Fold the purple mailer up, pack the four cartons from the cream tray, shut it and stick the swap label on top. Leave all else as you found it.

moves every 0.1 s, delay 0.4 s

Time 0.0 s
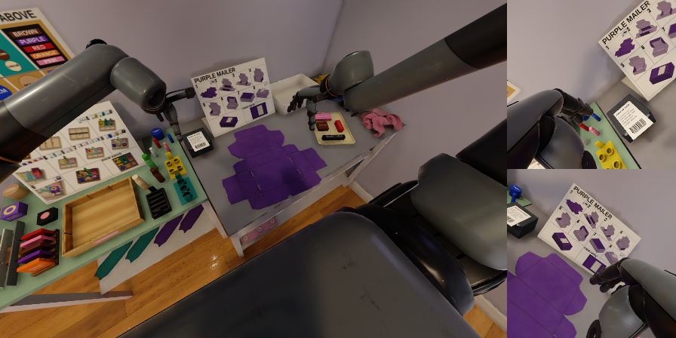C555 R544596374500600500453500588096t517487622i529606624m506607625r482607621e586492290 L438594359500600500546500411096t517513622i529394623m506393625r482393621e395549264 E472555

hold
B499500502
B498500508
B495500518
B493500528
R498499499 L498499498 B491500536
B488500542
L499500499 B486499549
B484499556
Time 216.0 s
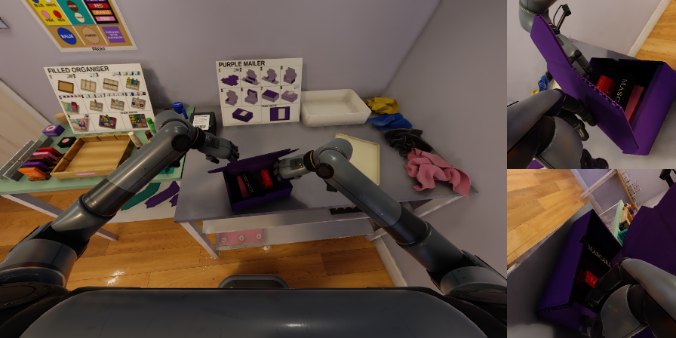C552 R533630341500594534400500501004t517534623i524552623m506557624r486562619e608598257 L475615351501595532400499504039t517478624i527417626m506428624r485428621e399592271 E500553

Rt511539479i499487494r500497499 L498496520493493500500
R501500500 L499496520493493500500i500503500
Rt509537479i499485493m500483490r500498500 L499496520493492499500
L497496519493491499500i500499500
Rt507537480i499482492m500483490r500501502 L495496519492489498500
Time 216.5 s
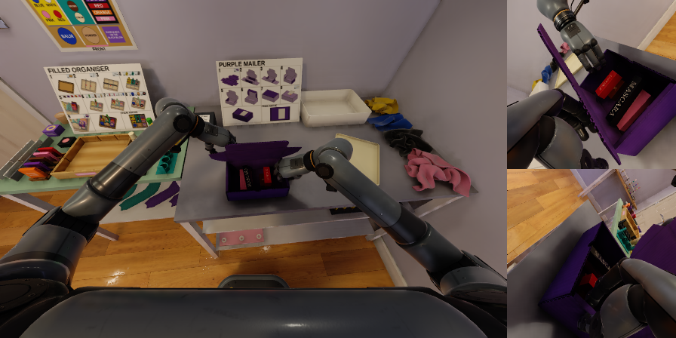C552 R533630341501594534400500502004t520536623i524555624m506557624r486558618e608599257 L474613360499598522400500495034t517478624i526428625m506428624r485428621e403590280 E500553

L492497519491486497500
Rt506536481r500500501 L491497518491485497500
L491497518491484497500
Rr500498500 L489497516491484497500
L485497513492484496500
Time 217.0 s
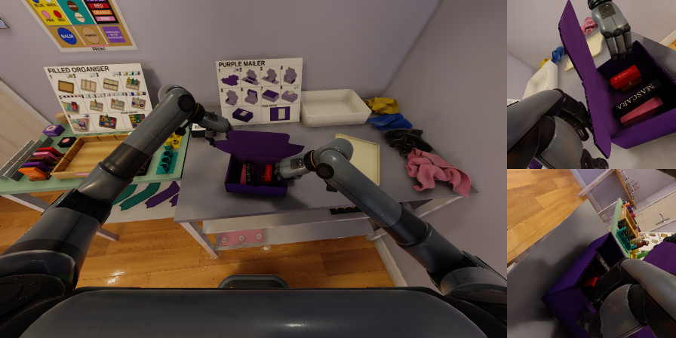C552 R533630341501594534400500503003t521537623i524557624m506556624r486558619e608599257 L472611370499600506403501475034t517478624i526428625m506428624r485428621e408586288 E500553

R499501500t505535480r500498500 L481498509492484495500
L478499504493485495500
Rr500498499 L477500502494486495500
L477500501494486495500
Rt504535481r500498499 L477500501494486495500
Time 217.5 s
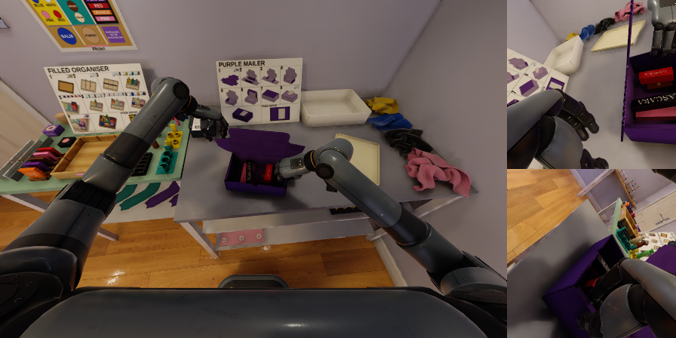C552 R533630341501594534400500503003t521537623i524557624m506555624r487556619e608599257 L465610377508599489415501447034t517478624i526428625m506428624r485428621e409584291 E500553

L477500501494486495500
L483500501495490497500
L492500500497495499500
hold
Rt503535481r500499500
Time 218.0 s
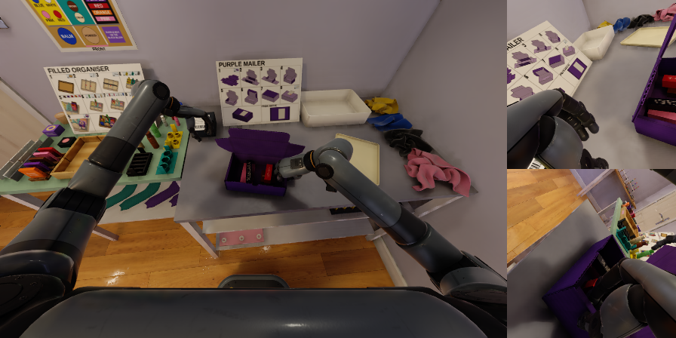C552 R533630341501594534400500503003t520537623i524557624m506555624r487555619e608599257 L452609378522596481433501426034t517478624i526428625m506428624r485428621e405585286 E500553

hold
R501500501501499500500 L501501498500499499500t500505500i500495500m500495500r500495500
R501500502501497500500 L502502494498497499500t500511500i501489500m500490500r499489500
R501500502500496500500 L502502491497495499500t500511500m500490500
R502500502500496500500t502535481i498480491r500498499 L502502490497494499500
R502500503500496500500 L502502490497494499500
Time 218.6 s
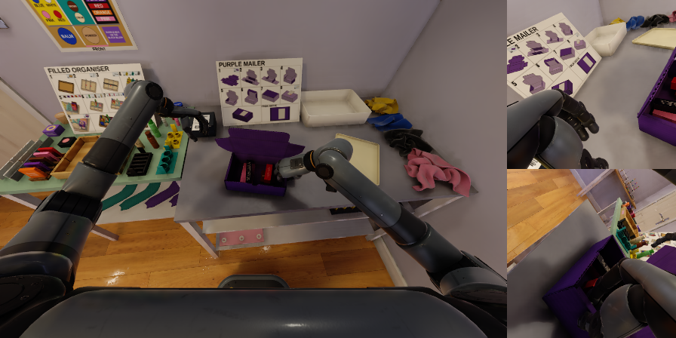C552 R533630341501594534400500503003t520537623i524557624m506555624r487555619e608599257 L451609378524595480436500423034t517478624i526428625m506427624r485428621e404586285 E500553

R502500503500496500500 L502503490497494499500i500499500r500499500
R501501502501497500500 L503502491497494498500
R501503500 L503502491497494498500
R500504500t501534482r500499500 L502502490497494499500
R500506500 L502502490497494499500
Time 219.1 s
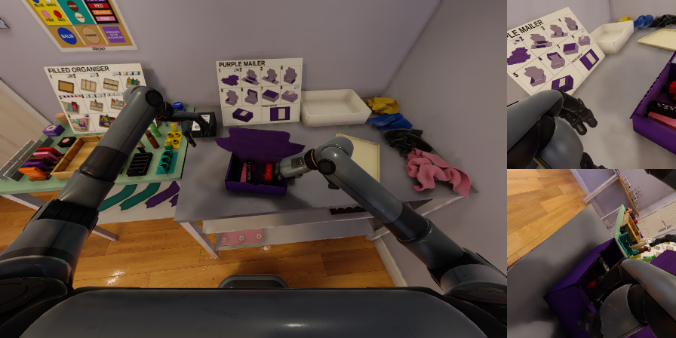C552 R534630343498594534400499495003t520537623i524557625m506555623r487554619e609597259 L452610373528593478444497417056t517490624i527417625m506417624r484417621e401588280 E500553

R501507500 L502502493498496499500
hold
R500507500 L499502500499499500500
L499501501
hold
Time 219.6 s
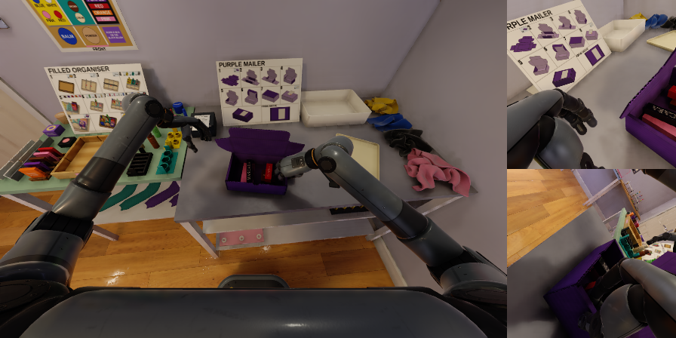C552 R534630343497594535400499494002t520537623i524557625m506555623r487553619e609597260 L453612368533591476454494411057t517490624i527417625m506417624r484417621e400591275 E500553

Rt500534482
L509502501500502500500
L524504503500504500500
L530506501500504500500
L524508495500504500500
